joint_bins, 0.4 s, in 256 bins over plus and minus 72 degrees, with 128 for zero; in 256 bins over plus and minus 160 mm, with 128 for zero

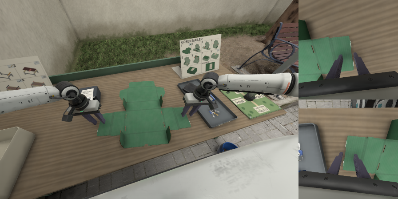R joints 83 69 -107 109 -98 65 -129, 398 -331 35, 2 8 -100, 17 98 8, 40. L joints 90 37 -115 90 -85 62 -139, 487 188 35, -1 -9 -100, 17 98 -9, 40. Torso joints 382. Base. Camera 144 -20 566, 62 -17 -77, -26 -96 0

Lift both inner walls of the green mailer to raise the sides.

127 125 123 124 127 122 128 80 124 126 127 124 126 125 127 80 128 128 128 128
